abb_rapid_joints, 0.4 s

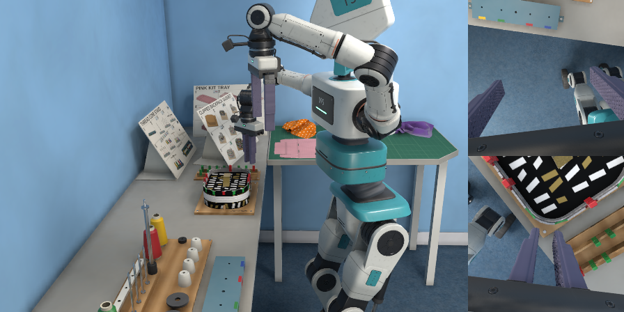R joints 103 70 -109 129 90 -82 28, 346 -282 123, 0 0 -100, 51 -86 0, 21. L joints 150 43 -124 76 -53 111 -153, 430 329 463, 0 0 -100, 0 -100 0, 128. Torso joints 375. Base. Camera 705 1496 790, -15 -93 -34, -98 18 -4
T_ROB_R: MoveAbsJ [103.4,69.6,-108.8,128.8,89.8,-82.3,28.0], vmax, fine, tool0;
T_ROB_R: g_MoveTo 20.9;
T_ROB_L: MoveAbsJ [150.2,43.0,-123.7,75.8,-52.8,111.4,-153.0], vmax, fine, tool0;
T_ROB_L: g_MoveTo 128.0;
Set_torso [375.3];
Set_base [0.0,0.0,0.0];

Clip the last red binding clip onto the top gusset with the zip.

T_ROB_R: MoveAbsJ [101.5,80.8,-109.7,129.3,85.8,-82.5,35.5], vmax, fine, tool0;
Set_base [-0.2,0.0,0.0];
